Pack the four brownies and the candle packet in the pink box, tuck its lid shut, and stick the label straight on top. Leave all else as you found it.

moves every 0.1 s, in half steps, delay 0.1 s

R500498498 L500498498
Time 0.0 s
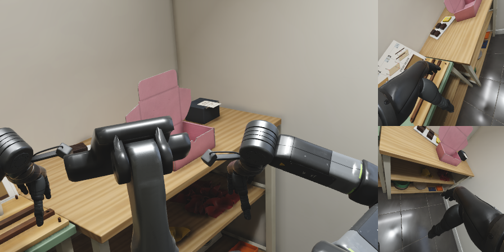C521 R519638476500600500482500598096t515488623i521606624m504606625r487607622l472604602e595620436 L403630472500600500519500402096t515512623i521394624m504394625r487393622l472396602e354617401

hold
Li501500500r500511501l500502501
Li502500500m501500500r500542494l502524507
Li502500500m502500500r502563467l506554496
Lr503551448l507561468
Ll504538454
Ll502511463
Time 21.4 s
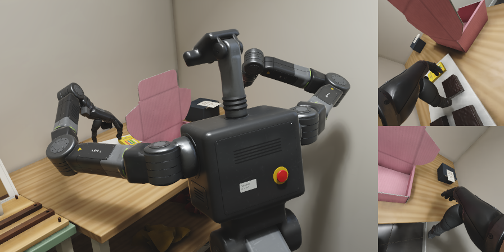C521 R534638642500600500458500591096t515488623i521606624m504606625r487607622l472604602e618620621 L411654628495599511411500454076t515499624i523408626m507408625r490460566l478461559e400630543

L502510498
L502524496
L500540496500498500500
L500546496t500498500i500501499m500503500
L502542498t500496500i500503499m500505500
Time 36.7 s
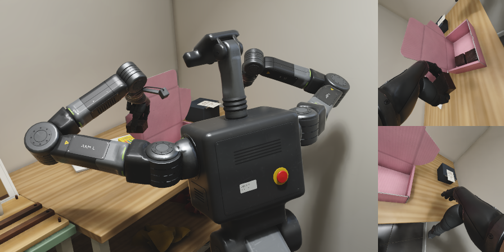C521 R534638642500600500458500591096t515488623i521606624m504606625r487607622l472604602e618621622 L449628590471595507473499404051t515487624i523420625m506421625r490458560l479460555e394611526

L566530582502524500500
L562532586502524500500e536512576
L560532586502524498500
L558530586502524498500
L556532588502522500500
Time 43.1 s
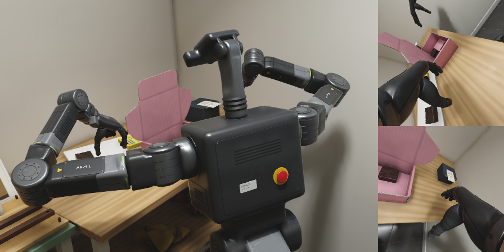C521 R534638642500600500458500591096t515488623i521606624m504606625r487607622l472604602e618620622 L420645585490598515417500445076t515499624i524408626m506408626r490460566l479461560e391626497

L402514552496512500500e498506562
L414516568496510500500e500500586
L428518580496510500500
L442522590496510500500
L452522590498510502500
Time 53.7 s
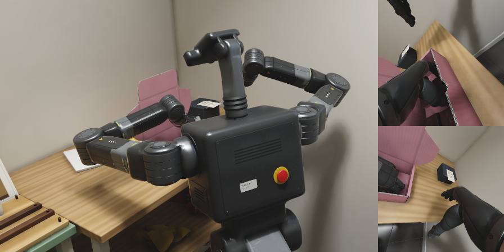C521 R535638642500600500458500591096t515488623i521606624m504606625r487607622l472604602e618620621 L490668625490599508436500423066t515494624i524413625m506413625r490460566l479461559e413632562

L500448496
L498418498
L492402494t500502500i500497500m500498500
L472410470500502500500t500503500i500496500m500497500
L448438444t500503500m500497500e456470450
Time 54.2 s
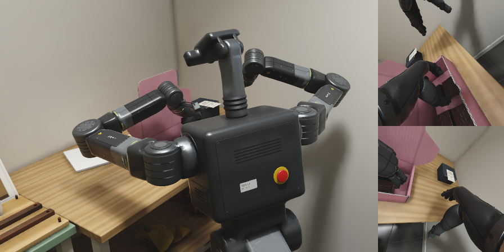C521 R535638642500600500458500591096t515488623i521606624m504606625r487607622l472604602e618620621 L489650624490599508436500423068t515495624i524411625m506412625r490460566l479462559e412622561

L428462428500504498500e442486426
L420478420498506498500
L418486416498508500500
L420488416498508500500
L420488418498506500500
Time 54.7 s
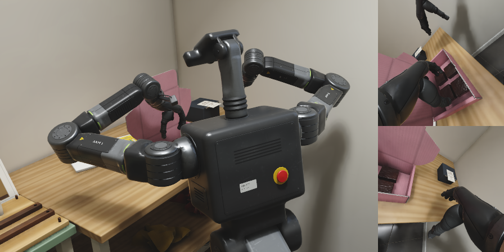C521 R534638642500600500458500591096t515488623i521606624m504606625r487607622l472604602e618620622 L472643607491599509433501426072t515497624i524409625m506409625r490460566l479462559e400621543

L418490420498506500500
L414490422498506500500
L410492428498506500500e482502378
L402496438498508500500e492500382
L396500450498508500500
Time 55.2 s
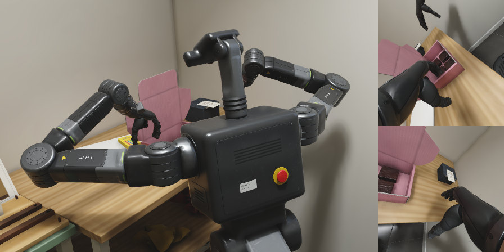C521 R534638642500600500458500591096t515488623i521606624m504606625r487607622l472604602e618620622 L450640587492599509429501430072t515497624i524409625m506409625r490460566l479462559e391623512

L394510474498508500500
L392516498498508500500
L400522530498506500500
L412526556498506500500
L434528582498506500500
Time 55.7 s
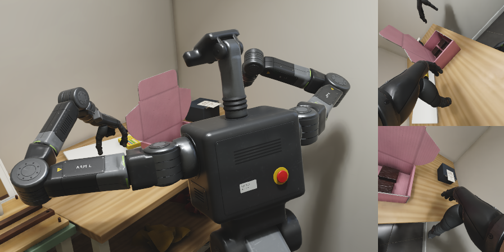C521 R534638642500600500458500591096t515488623i521606624m504606625r487607622l472604602e618620622 L422643583494599509424501435072t515497624i524409625m506409625r490460566l479462559e391625497

L458526596498508500500e500512594
L484522606500508502500e506506606
L504516612500506502500
L522512612500506502500
L534508610500506502500
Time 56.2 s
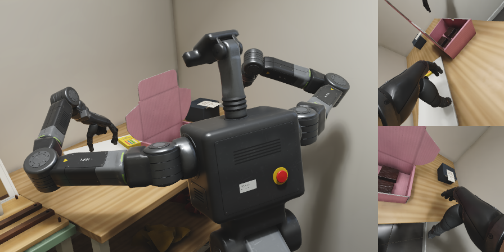C521 R534638642500600500458500591096t515488623i521606624m504606625r487607622l472604602e618620622 L412650608496600507420501440072t515497624i524409625m506409625r490460566l479462559e392629521

L540506606502506502500
L544506606502506502500
L544504604502504502500
L544504602500504502500
L536504580500504502500
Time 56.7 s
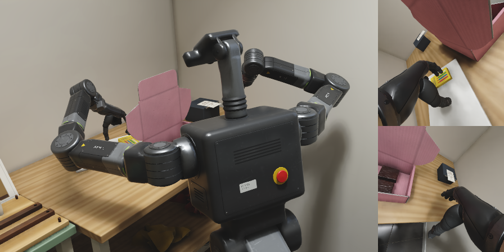C521 R534638642500600500458500591096t515488623i521606624m504606625r487607622l472604602e618620622 L421653637496600507417500445072t515497624i524409625m506409625r490460566l479462559e403628550

L528500556
L514498528e526486528
hold
L500498498502500500500
hold
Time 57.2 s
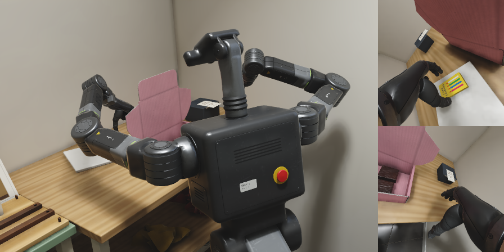C521 R535638642500600500458500591096t515488623i521606624m504606625r487607622l472604602e618620621 L427654650495600507415500447072t515497624i524409625m506409625r490460566l479462559e413624563

hold
hold
hold
hold
L500510498
L502526500
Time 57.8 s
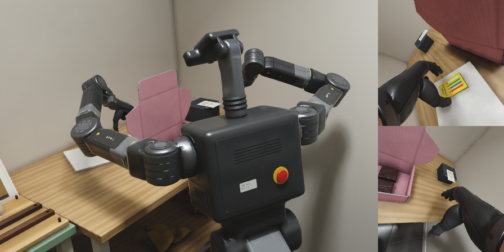C521 R534638642500600500458500591096t515488623i521606624m504606625r487607622l472604602e618620621 L427654650496600507415500447072t515497624i524409625m506409625r490460566l479462559e413625562

L502542500
L500546498t500496500i500503500m500503500
L500542498t500494500i500505500m500505500
L500530498502500500500i500505500m500505500
L502516498t500495500i500505500m500505500
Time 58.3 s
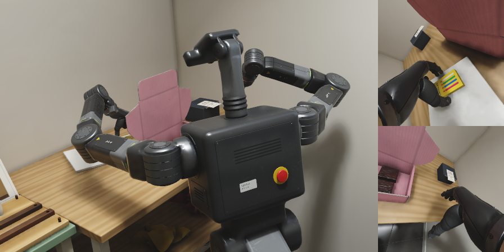C521 R534638642500600500458500591096t515488623i521606624m504606625r487607622l472604602e618620621 L427664650496600507416500447067t515494624i524412625m506412625r490460566l479462559e413630562

Lt500495500i500505500m500505500
Lt500495500i500505500m500505500
Lt500496500i500505500m500505500
Lt500496500i500505500m500505500
Lt500501500i500501500m500500499
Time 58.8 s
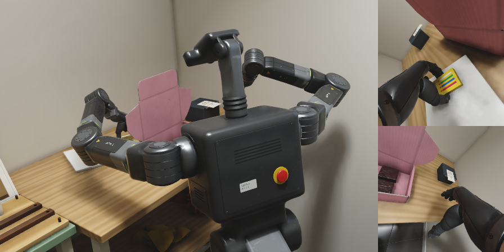C521 R534638642500600500458500591096t515488623i521606624m504606625r487607622l472604602e618620621 L428666651496600508415500447052t515488624i524420625m506420625r490460566l479462559e413632561

Lt500496500i500501500m500501500l500499500
Lt501492500i500502500m500502500r500500497l500500498
L500494496m500503500
L500480498t501492499i500504499m500504499r500500497l501500497
L500462496t500493499m500505499r500500497
L498438492r500500497l501499497
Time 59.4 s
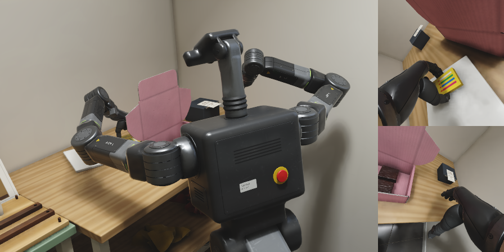C521 R534638642500600500458500591096t515488623i521606624m504606625r487607622l472604602e618620621 L427664651496600508415500447051t515486624i524420625m506420625r490460563l479461557e413631561

L494422480r500500497e490460492
L484436448500496500500e464474458
L472462414500494500500i499504500r500499498l500499498
L466482396500494500500
L464492392500494498500
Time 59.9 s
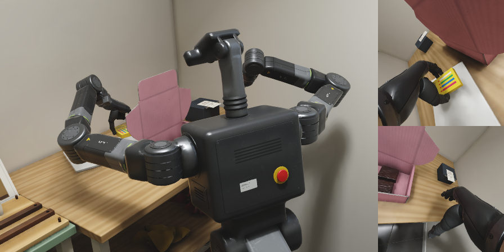C521 R534638642500600500458500591096t515488623i521606624m504606625r487607622l472604602e618620621 L422650635494600508417500444051t515487624i523421625m506421625r491459559l479460553e402626548

L466494392498494498500r499499499l500499499
L468494392498492500500
L472492390498492500500e466500392
L478492388500492498500e474496390
L492488390500492498500e484496392
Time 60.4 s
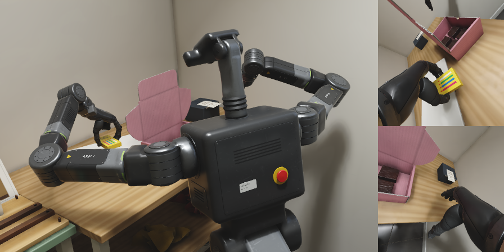C521 R534638642500600500458500591096t515488623i521606624m504606625r487607622l472604602e618620621 L415649609494600507421500439051t515487624i523421625m506421625r490459558l479459552e393628525

L510486390498492500500e492492392
L536486400498492500500
L562482414498492498500
L586482440498492498500
L602482464500492498500
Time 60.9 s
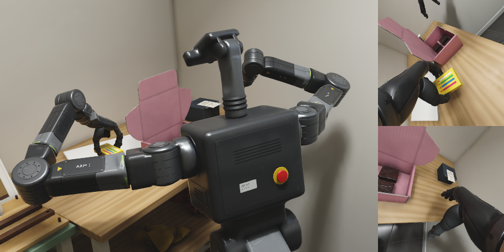C521 R534638642500600500458500591096t515488623i521606624m504606625r487607622l472604602e618620621 L423645584494600507426500433051t515487624i523421625m506421625r490459558l479459552e391626498

L608486492500492500500
L610488514500492500500
L600494540498494498500e498492594
L592498560498494498500
L578500576500492500500
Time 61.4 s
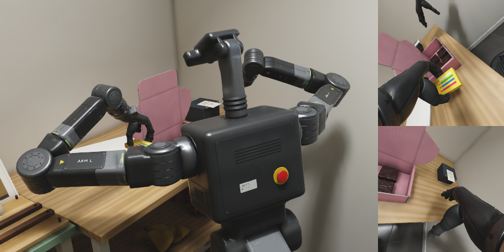C521 R534638642500600500458500591096t515488623i521606624m504606625r487607622l472604602e618620622 L450643587493600505431499428051t515487624i523421625m506421625r490459558l479459552e391624509

L570504584502492500500
L564504588502492500500
L558504584502494500500
L546504568502496500500
L530504546502496498500
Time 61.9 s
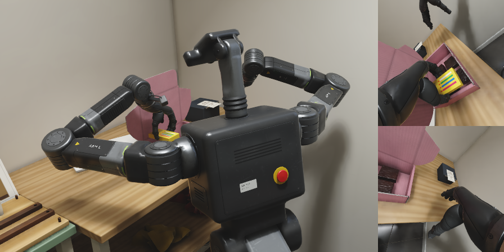C521 R534638642500600500458500591096t515488623i521606624m504606625r487607622l472604602e618620622 L468644609493600505436499424051t515487624i523421625m506421625r490459558l479459552e398623540

L514500522
hold
hold
hold
hold
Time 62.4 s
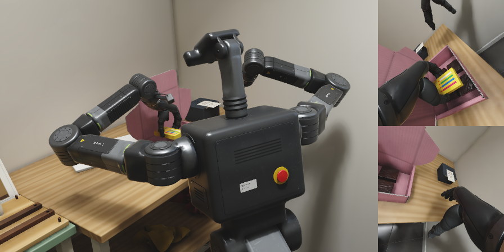C521 R534638642500600500458500591096t515488623i521606624m504606625r487607622l472604602e618620621 L471645614494600505437500423051t515487624i523421625m506421625r490459558l479459552e401623546

L498518500e498504496
L500540500
L500560500500500502500
L500568500
L498558500
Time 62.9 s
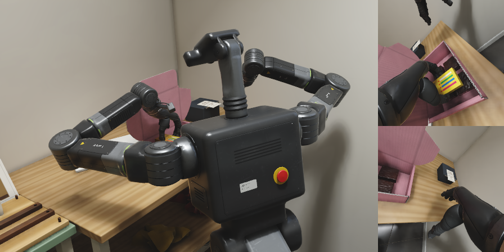C521 R534638642500600500458500591096t515488623i521606624m504606625r487607622l472604602e618620622 L471654614493600505437500423051t515487624i523421625m506421625r490459558l479459552e401627545

L498538498t500494500i500502500m500503500r500499499
L500518498t500498500i500501500m500501500r500499500
Lt500501500i500499500m500499500r500501500
Lt500501500i500499500r500501500
Lt500502500i500498500m500498500
Lt500502500i500497500m500497500
Lt500503500i500496500m500496500
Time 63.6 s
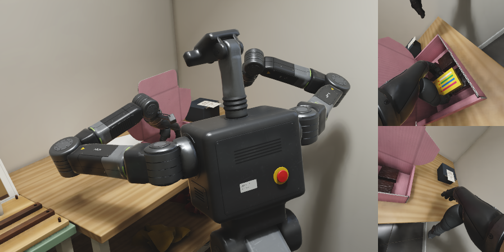C521 R534638642500600500458500591096t515488623i521606624m504606625r487607622l472604602e618620622 L471662614493600506437500423054t515489624i523419625m506419625r490459558l479459552e400632544

Lr500500502l500501501
Lr500500504l500500503
Lr500501503l500501503
Lr500500502
Lr500500502l500500502
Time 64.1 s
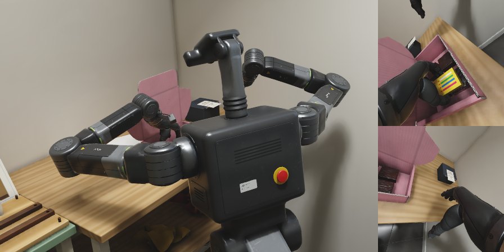C521 R534638642500600500458500591096t515488623i521606624m504606625r487607622l472604602e618620622 L471662614493600506437500423061t515491624i524415625m507415625r490460561l478459555e400632544

Lr500500502l500500502
Lr500500502
Lr500500502l500500502
L500494496r500500502
L500476496r500500502
L500450496l501501501
L498420492500498498500r500500501
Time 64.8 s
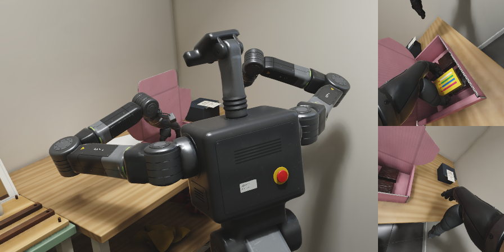C521 R534638642500600500458500591096t515488623i521606624m504606625r487607622l472604602e618620622 L470659614493600506437500423061t515492624i524415625m507415625r490459565l478460558e401629545

L496404480498494494500e496448496
L490408452496486486500l500501501
L482424422494478478500
L476434406494474476500
L476438404494472474500
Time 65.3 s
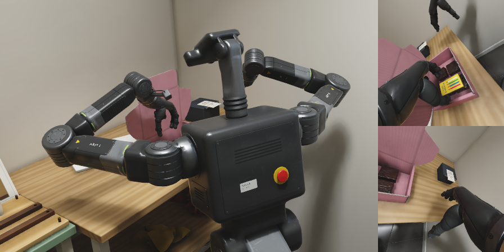C521 R535638642500600500458500591096t515488623i521606624m504606625r487607622l472604602e618620622 L468637602504600503447504415061t515492624i523415625m506415625r490460566l478461560e395620534

L478440404494472474500
L480444408492474474500
L484454426494480480500
L488466448494486486500
L494482474496492492500
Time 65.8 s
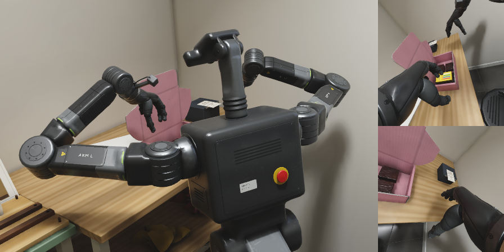C521 R534638642500600500458500591096t515488623i521606624m504606625r487607622l472604602e618620622 L464623580524597502468509406061t515492624i523415625m506415625r490460566l478461560e391618512

hold
hold
hold
hold
hold
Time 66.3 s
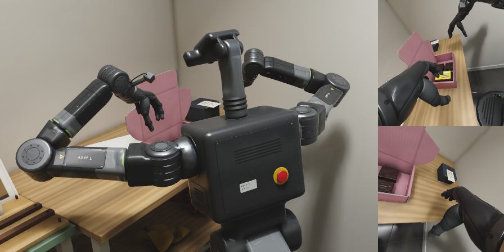C521 R534638642500600500458500591096t515488623i521606624m504606625r487607622l472604602e618620622 L463622578526596501471509405061t515492624i523415625m506415625r490460566l478461560e391618511

L502498498
hold
hold
L502498498
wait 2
B497498504
B488490517
B476480535
L512494492 B466472549
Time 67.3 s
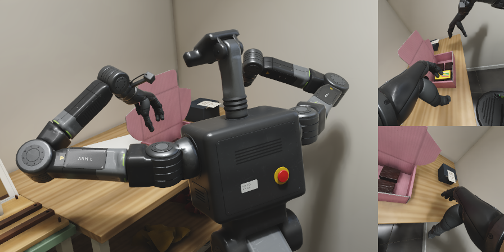C521 R533638641501600499456501590096t515488623i521606624m504606625r487607622l472604602e618620622 L463622576527596501473509404061t515492624i523415625m506415625r490460566l478461560e393617508

B461467557
B460465558
B463468554
B470475544
B482485527
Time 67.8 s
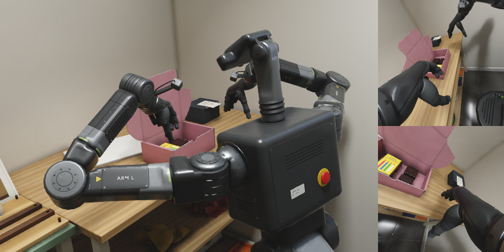C521 R534638629500600500439500579096t515488623i521606624m504606625r487607622l472604602e619620628 L479621551525597507493509401061t515492624i523415625m506415625r490460566l478461560e422617470

hold
hold
hold
hold
hold
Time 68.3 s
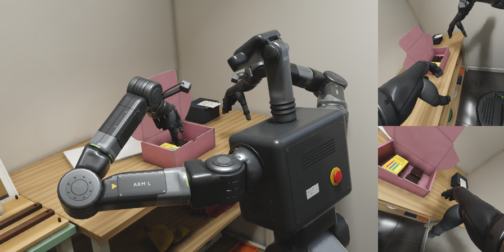C521 R532638627500600500435501576096t515488623i521606624m504606625r487607622l472604602e619620630 L481622547526596508498509400061t515492624i523415625m506415625r490460566l478461560e430618463

hold
hold
hold
hold
hold
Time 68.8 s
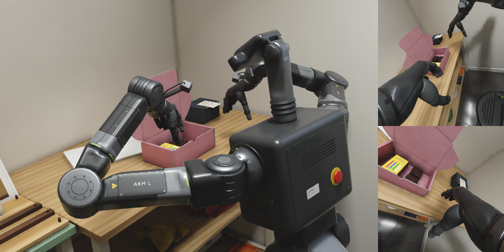C521 R533638627500600500435500576096t515488623i521606624m504606625r487607622l472604602e619620630 L482622546525596508497509400061t515492624i523415625m506415625r490460566l478461560e430617463

hold
R500498496
R496498492496500504500
R490498484492498506500
R484498476486498510500e500498500
R476496464480498514500e502494500
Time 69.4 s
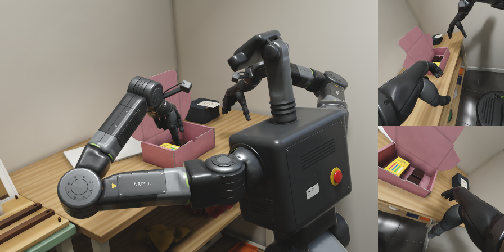C521 R532638625498600497435501576096t515488623i521606624m504606625r487607622l472604602e619621630 L482622547525596508497509400061t515492624i523415625m506415625r490460566l478461560e430617463

R472492454472500518500e502496500
R468488444466500522500e500498500
R462484436458500524500e498496500
R460476426450500526500e498496500
R460464418442502526500e498500502
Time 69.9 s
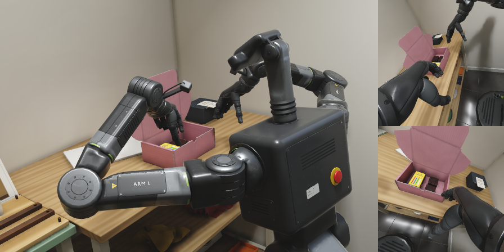C521 R523636612481594470433510574096t515488623i521606624m504606625r487607622l472604602e618619630 L482622547525596508497509400061t515492624i523415625m506415625r490460566l478461560e430617463

R462454412434504526500e496496500
R464440410424508526500e500492498
R468424412416510522500e500494500
R472410418408510520500e498496500
R474396432400512516500e496496500
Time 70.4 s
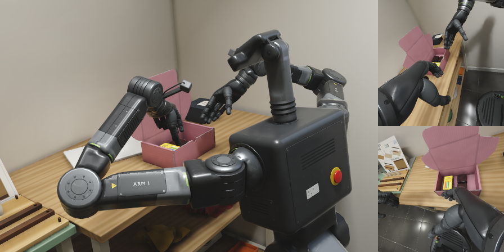C521 R511619585459545421432542559096t515488623i521606624m504606625r487607622l472604602e617618630 L482622546525596508497509400061t515492624i523415625m506415625r490460566l478461560e430618463

R476384448392514510500e498498502
R480378468386514506500e496496500
R482376492380512502500e498494500
R484376518374512496500e498494500
R482388546372512492500e494494500
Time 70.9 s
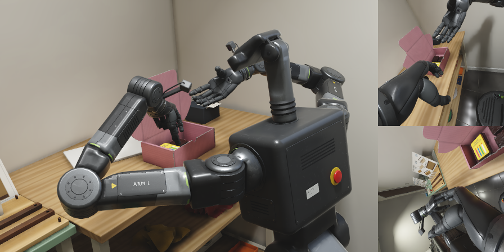C521 R504588576449464422432573511096t515488623i521606624m504606625r487607622l472604602e616616630 L482622547525596508497509400061t515492624i523415625m506415625r490460566l478461560e430617463

R482398568368510488500
R482418584362508486500
R482440592362504484500
R482464592366502484500
R484486588372500484500
